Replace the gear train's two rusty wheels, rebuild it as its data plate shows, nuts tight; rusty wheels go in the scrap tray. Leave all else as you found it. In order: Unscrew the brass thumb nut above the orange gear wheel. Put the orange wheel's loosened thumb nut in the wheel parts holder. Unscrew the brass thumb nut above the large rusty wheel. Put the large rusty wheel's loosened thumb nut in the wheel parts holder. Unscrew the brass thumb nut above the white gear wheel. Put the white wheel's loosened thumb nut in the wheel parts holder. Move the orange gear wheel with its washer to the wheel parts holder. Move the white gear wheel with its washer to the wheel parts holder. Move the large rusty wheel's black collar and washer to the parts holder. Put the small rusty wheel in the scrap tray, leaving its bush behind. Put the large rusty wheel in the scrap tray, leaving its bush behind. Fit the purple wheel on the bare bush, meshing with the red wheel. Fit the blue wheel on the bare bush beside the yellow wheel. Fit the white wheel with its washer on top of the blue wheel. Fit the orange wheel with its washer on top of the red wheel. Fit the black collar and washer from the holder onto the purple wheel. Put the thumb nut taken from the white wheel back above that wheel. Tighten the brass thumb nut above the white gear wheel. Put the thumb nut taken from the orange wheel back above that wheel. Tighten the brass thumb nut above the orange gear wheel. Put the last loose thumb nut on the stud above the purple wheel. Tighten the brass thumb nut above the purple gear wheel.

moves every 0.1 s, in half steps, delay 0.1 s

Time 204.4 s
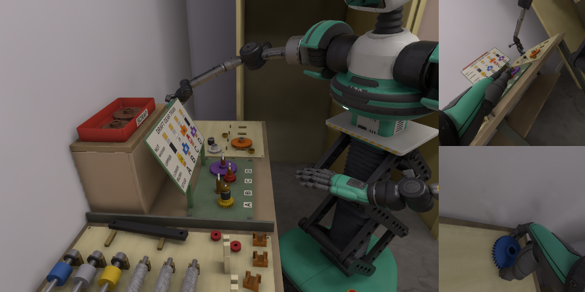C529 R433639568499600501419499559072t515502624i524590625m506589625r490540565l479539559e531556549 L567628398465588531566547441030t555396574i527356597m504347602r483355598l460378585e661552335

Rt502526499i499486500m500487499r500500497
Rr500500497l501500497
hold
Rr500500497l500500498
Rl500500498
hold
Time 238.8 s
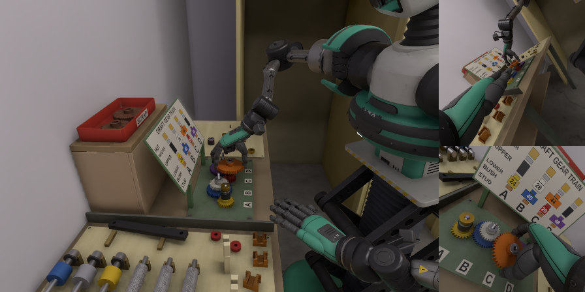C529 R504626442500600500401500511077t514502625i524594626m506594625r490543556l478542551e554551518 L542628362476588540546547425030t555396574i527356597m504347602r483355598l460378585e614552274

R498502502
R498502502
R500502500
R502502500
hold
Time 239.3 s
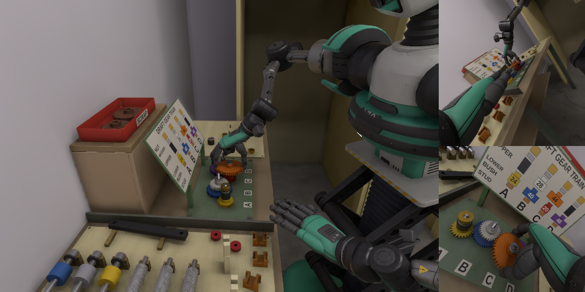C529 R503627443500600500401500511077t514502625i524594626m506594625r490543556l478542551e554551518 L542628362476588540546547425030t555396574i527356597m504347602r483355598l460378585e614552274

hold
Rt503542493m500477496
hold
hold
R500508500
R500520498
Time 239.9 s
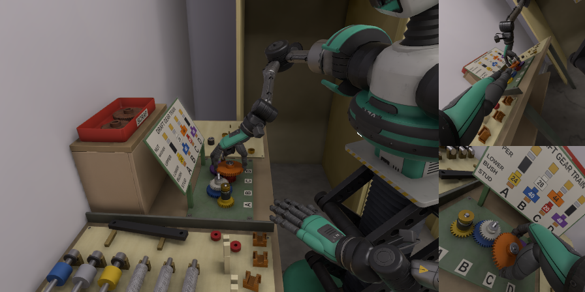C529 R503628443500600500401500511077t515502624i524594626m506594625r490543556l478542551e553552517 L542628362476588540546547425030t555396574i527356597m504347602r483355598l460378585e614552274

R502524498
R502520498t502533497i498484501m500483498
R502510500t501511501i499495501m500494500
Rt500499500i500501500m500501500
Rt500499500i500501500m500501500
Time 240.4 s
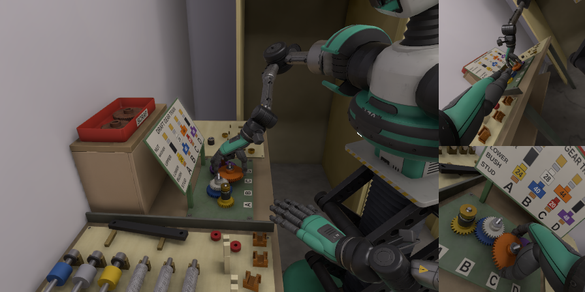C529 R503632443500600500401500511077t515502624i524595626m506594625r490543556l478542551e552553516 L542628362476588540546547425030t555396574i527356597m504347602r483355598l460378585e614552274

Rt500499500i500502500m500502500
Rt500499500i500502500m500502500
Rt500494500i500506500m500505500r500499501l500499501
Rt500490499i500507499m500508500r500499502l501498504
Rt500493499m500505500r500498506l500498503
Ri500501500r500499504l501498505
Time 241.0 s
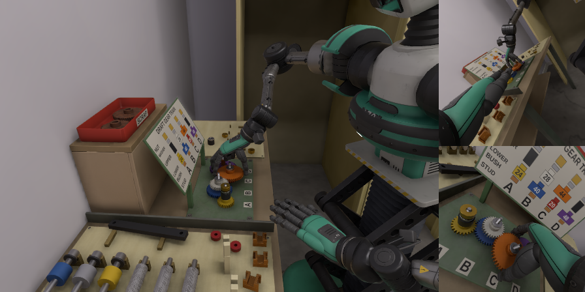C529 R504632443500600500401500511093t515494624i524602625m506601625r490542557l478541552e552553517 L542628362476588540546547425030t555396574i527356597m504347602r483355598l460378585e614552274

Ri500498500r500499506l500500503
Rr500499505l500500503
Rl500500502
Ri500501500r500500502
Rl501500501
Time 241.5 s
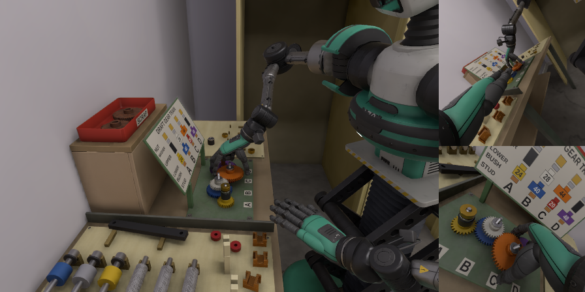C529 R504632443500600500401500511096t515491623i524602625m506603625r490540565l478540558e552553517 L542628362476588540546547425030t555396574i527356597m504347602r483355598l460378585e614553274

Rl501500501
R500488500
R500470500l500499501
R500442502t500509501i500494500m500494500l500499501
R502416504t500515501i500488500m500489500
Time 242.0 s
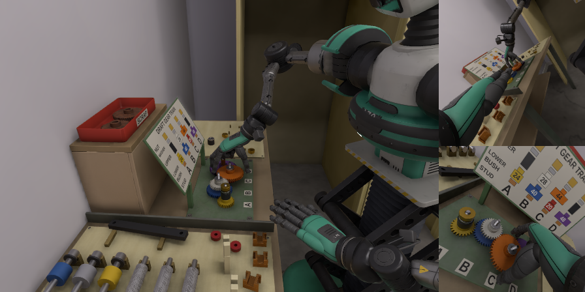C529 R503629443500600500401500511096t515491623i524603625m506603625r490540566l478539559e553553517 L542628362476588540546547425030t555396574i527356597m504347602r483355598l460378585e614553274

R502414526502496500500t500515501i500488500m500488500
R503434562502492500500t500512500i500489500m500488500
R503466596500490500500t500512500i500488500m500488500
R504488612498488500500t500512500i500488500m500488500
R500504618500486500500t500505500i500489500m500489500e630496530
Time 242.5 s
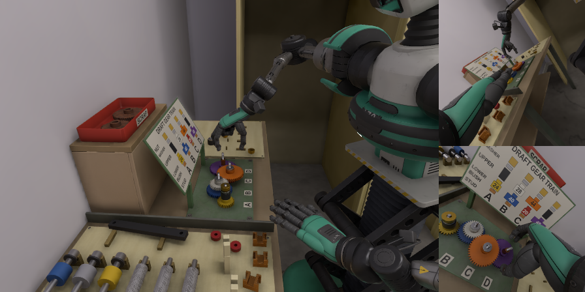C529 R504613456500600500400500506057t515512625i524583626m506584625r490540566l478539560e569548525 L542628362476588540546547425030t555396574i527356597m504347602r483355598l460378585e614552274

R492508616500484500500t500503500i500495500m500495500e614498514
R484510612500482500500t500502500i500497500m500496500e588496505
R476510612500482500500t500499500m501500500e560494499
R466510611500484500500t500508499i499494499m500495499r500500499l501500499e534494499
R454510609500484500500t500502500i500499500m500499500r500500501l501500500e506498500
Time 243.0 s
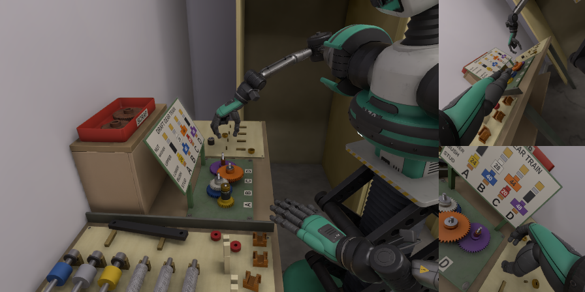C529 R500615485500600500400500492044t515516625i524575626m506576625r490540566l478539560e595546529 L542628362476588540546547425030t555396574i527356597m504347602r483355598l460378585e614552274

R448510603500484500500t500509498i500496499m500496499r500500499l500500499
R446514601502484500500t500498500i500503500m500501500r500500501l500500501
R449526593502486500500i500502500
R455544579500488500500m500502501
R469554554500490502500
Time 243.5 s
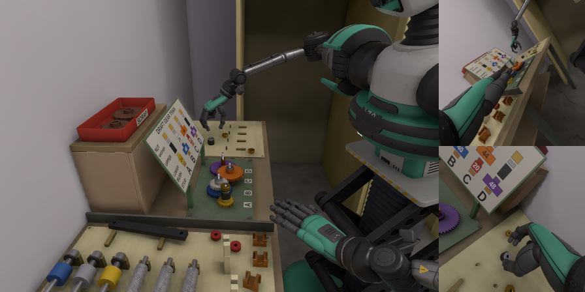C529 R488620510501600500402501480039t515520624i523574625m506574625r490540566l479539560e591546529 L542628362476588540546547425030t555396574i527356597m504347602r483355598l460378585e613552274

R484552528
R496536508
R502518500
R502504498
hold
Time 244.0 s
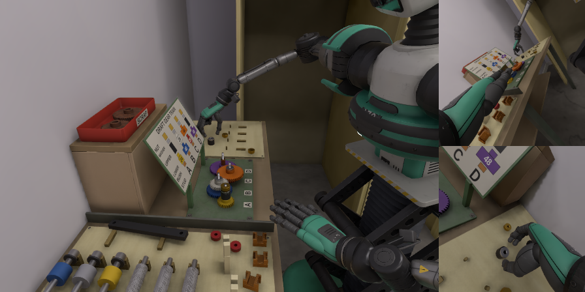C529 R485629515500600500403500477041t515519624i523574625m506575625r490540566l479539560e584547529 L542628362476588540546547425030t555396574i527356597m504347602r483355598l460378585e613552274

hold
R500510500
R500522498
R502534498
R502536498
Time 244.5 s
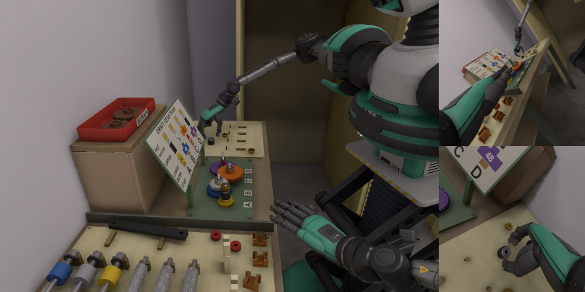C529 R485632515500600500403500477041t515519624i523574625m506575625r490540566l479539560e583547528 L542628362476588540546547425030t555396574i527356597m504347602r483355598l460378585e613552274

R502532500
R500522500
R500512500
hold
hold
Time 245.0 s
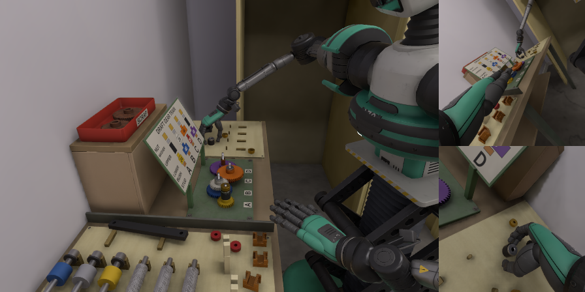C529 R485638515500600500403500477041t515519624i523574625m506575625r490540566l479539560e580547528 L542628362476588540546547425030t555396574i527356597m504347602r483355598l460378585e613552274

Rt500503500i500498500m500497500
R500500500t500505500i500492500m500495500
Rt500505500i500490500m500495500
Rt500504500i500496500m500495500
Rt500504500i500501500m500495500
Rm500495500
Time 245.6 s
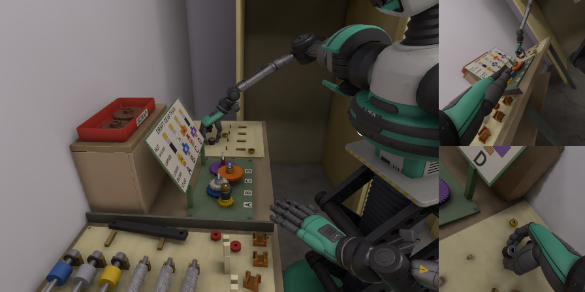C529 R485638515500600500403500477028t515524624i524567625m506569626r490540566l479539560e580547528 L542628362476588540546547425030t555396574i527356597m504347602r483355598l460378585e613552274

Rt500504500
Rt500508498i500495499m500496498r500500499l500500499
Rt502523493i499487497m500489495r500500497l501500497
Rt502523492m499488495
Rt502519494i499491498m499489496r500500497l501501497
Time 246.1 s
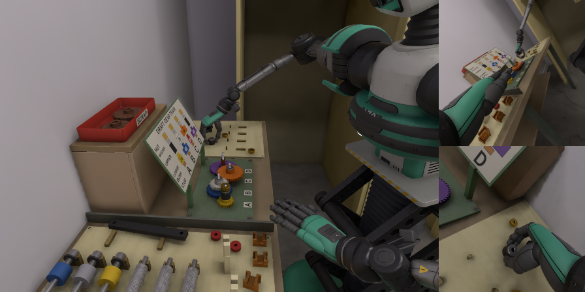C529 R485638515500600500403500477021t516529624i524565625m506565625r490540565l479539558e580547528 L542628362476588540546547425030t555396574i527356597m504347602r483355598l460378585e613552274

Rt502521493i498490497m499488495r500500497l501501497
Rt502522492i498489496m500488495
Rt501520493i498490497m500490496r500500497l500500498
Rt501517494i498492497m501491496r500500497l500500498
Rt500515495i498492498l500500498
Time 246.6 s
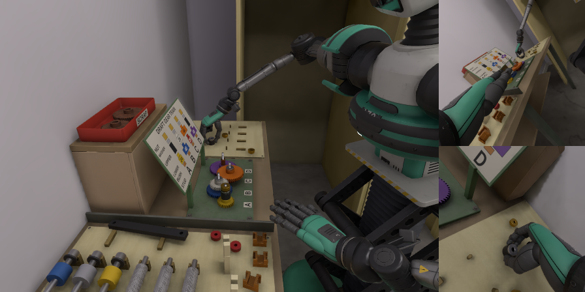C529 R485638515500600500403500477020t516529624i524565625m505565625r490540561l479540555e580547528 L542628362476588540546547425030t555396574i527356597m504347602r483355598l460378585e613552274

R500496500t500514496i499493498m501492497r500501497l500501498
R500492500t500514496m500493497l500501498
R500482500
R502466500i499494498r500501499l500501499
R502446498l500501499
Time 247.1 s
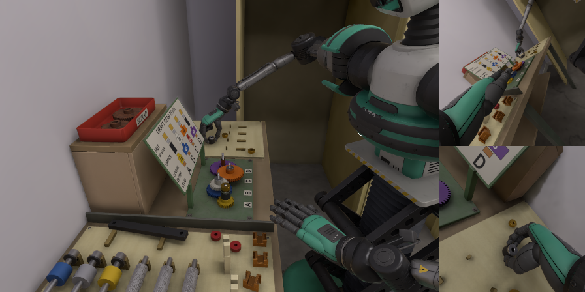C529 R485636515500600500403500477021t515529624i524565625m506565625r490541557l478541552e581547528 L542628362476588540546547425030t555396574i527356597m504347602r483355598l460378585e613552274

R504426494t501517495i498492498m500491497r500501499e534498505
R512418476500498498500t502522493i498490497m500489496r499501499e540500503
R523420448500496498500t502526491i498488497m500487495
R533438419500494500500t502526490i498487496r500501499
R539460401t502524491
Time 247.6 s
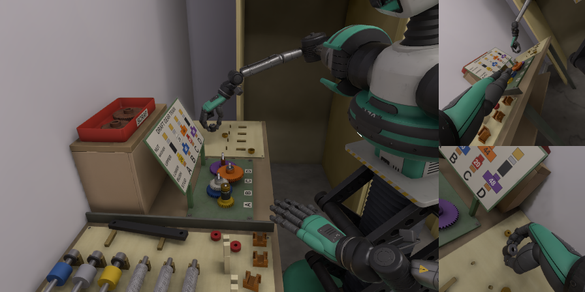C529 R488619508500600500403500475020t515530623i524566625m506565625r490542556l478542551e589546529 L542628362476588540546547425030t555396574i527356597m504347602r483355598l460378585e614553274

R536480391500496500500t502522492i498489496m499488495
R528486386500494498500t502519494i498490497m499489496
R520488384500494498500t501516495i498491498m500491497e474506500
R514490382t501514496i498492498e460512501
R512492384498496500500t501513496i498493498m500492497
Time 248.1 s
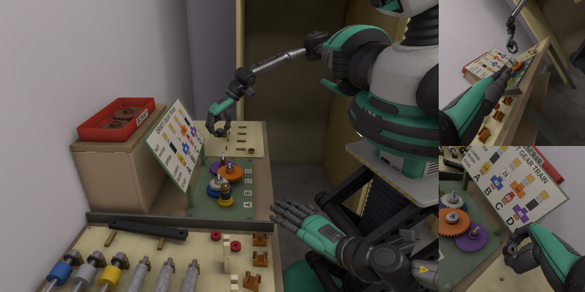C529 R495614481500600500404500471021t515529624i524566625m506565625r490543556l478542551e590545529 L542628362476588540546547425030t555396574i527356597m504347602r483355598l460378585e614553274

R510496388498496500500t501511497i498494498m500494497
R509508412500496500500t500510497i499495498
R505522444t501512496i499494498m500493497
R504524476t501518495i499491498m500491497
R502514494t502524491i498488496m500488495
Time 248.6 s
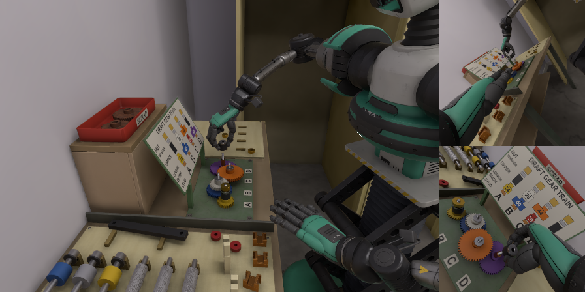C529 R497616459500600500405500468021t515529624i524566625m506565625r490543556l478542551e577547527 L542628362476588540546547425030t555396574i527356597m504347602r483355598l460378585e614552274

Rt503529489i498485495m500486494
Rt502527490i497486495
Rt502525491i497487496
R500500500t501521492i497489496m500488495
R502502500t501519493i498490497m500491496
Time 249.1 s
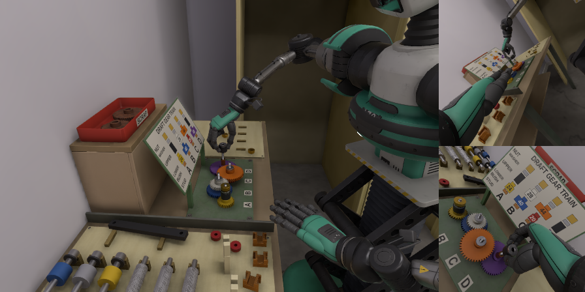C529 R497617459500600500405500468020t515529624i524565625m506564625r490543556l478542551e576547527 L542628362476588540546547425030t555396574i527356597m504347602r483355598l460378585e614552274

R502506500t501516495i499492498m500492497
R502512500t501515496
R502520500t501514496m500493497
R502526498i498493498
R502526498t501514496m500493498
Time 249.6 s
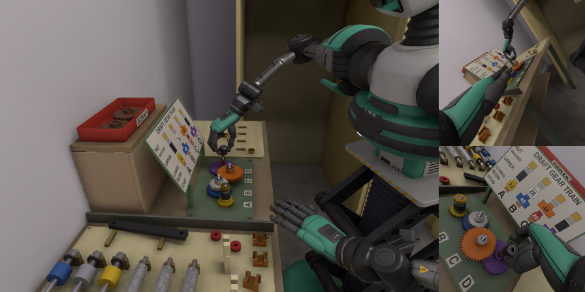C529 R498621459500600500405500468021t515529624i524565625m506565625r490543556l478542551e576547527 L542628362476588540546547425030t555396574i527356597m504347602r483355598l460378585e614552274

R500518498t501516495i498492498m500492497
R500512500t501519494i499490497m500491496
R500508502t502520494m500490496
R498506502t502520493
R498504502i498490497
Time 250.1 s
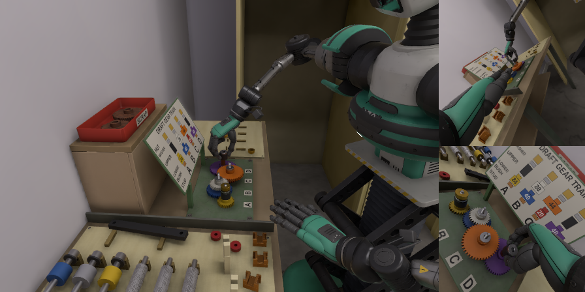C529 R498624459500600500405500468020t515529624i524565625m506565625r490543556l478542551e574548527 L542628362476588540546547425030t555396574i527356597m504347602r483355598l460378585e614552274

R498504500t501519494
R500504500
R500504498
Rt501517494i498491497m500491496
Rt501516495m500492497
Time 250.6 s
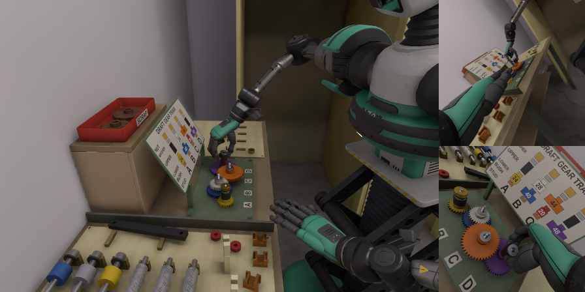C529 R497626459500600500405500468020t515529624i524565625m506565625r490543556l478542551e574548527 L542628362476588540546547425030t555396574i527356597m504347602r483355598l460378585e614552274

Ri498492497
Rt502517495
Rt502518494i498491497m500491496
R502506500t502520493i498490497m500490496
R502516500t502521493i498489497
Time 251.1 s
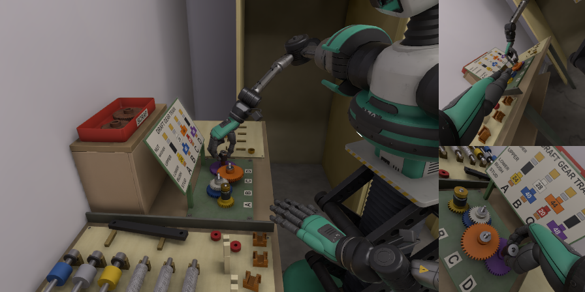C529 R497626459500600500405500468021t515529623i524565624m506565625r490543556l478542551e574548526 L542628362476588540546547425030t555396574i527356597m504347602r483355598l460378585e614552274

R502524500t502523492i498488497m500489496
R500524500
R500516500t501512497i499494498m500494498
Rt501500500i500500499m500499500
Rt500499500i500501500m500501500
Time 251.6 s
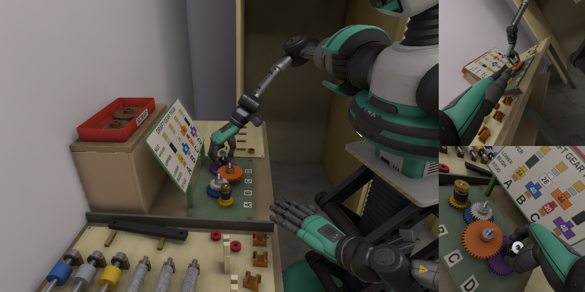C529 R498631459500600500405500468021t515529624i524565625m506565625r490543556l478542551e572549526 L542628362476588540546547425030t555396574i527356597m504347602r483355598l460378585e614552274

Rt500499500i500502500m500502500
Rt500499499i500502500m500502499
Rt500498500i500503500m500503500
Rt500492500i500507500m500508500r500499504l500499503
R500500500r500499503
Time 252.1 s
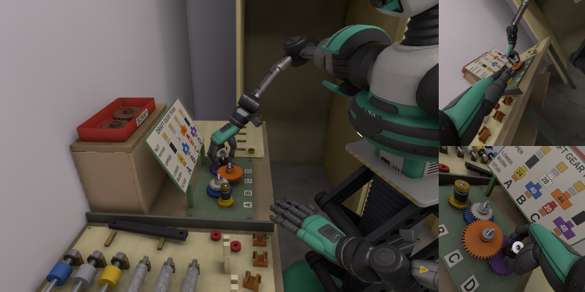C529 R498631459500600500405500468030t515525624i524570625m506570625r490543556l478542551e572549526 L542628362476588540546547425030t555396574i527356597m504347602r483355598l460378585e614552274

Rr500498507l501498506
Rt500498501i500501501r500499504l500499504
Rm501500500l500500503
Rr500500502l500500502
hold
Rr500500502
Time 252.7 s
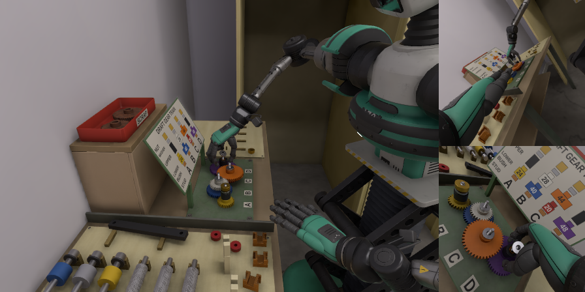C529 R498631459500600500405500468040t515519625i524574626m507575625r490541563l478540558e572549526 L542628362476588540546547425030t555396574i527356597m504347602r483355598l460378585e614552274

Rr500500502l501500501
R500496500
R500482500
R500464500t500503500i500497500m500498500r500500501l500499501
R502448500t501506499i499497499
R498442498t501517496i499492498m499493498r500500498l500500499
R488458486t500503500i500498500m500499500r500499500l501500500
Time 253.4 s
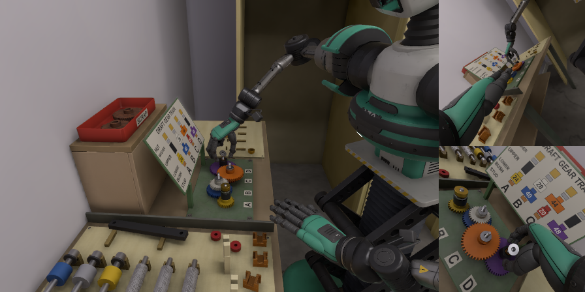C529 R498625459500600500405500468036t515521625i524572625m507573625r490541566l479539559e574548527 L542628362476588540546547425030t555396574i527356597m504347602r483355598l460378585e614552274

R474478478t500497501i500501501m500500501r500500501l500500501
R474494484l500500501
R480498498
R488500506t500498500
R490500508
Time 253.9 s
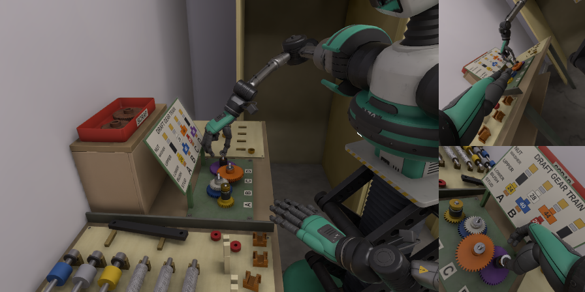C529 R493619456500600500405500468033t515523625i523571626m506572626r490541566l479539560e570548526 L542628362476588540546547425030t555396574i527356597m504347602r483355598l460378585e613552274

R492500508
R492500506
hold
hold
hold
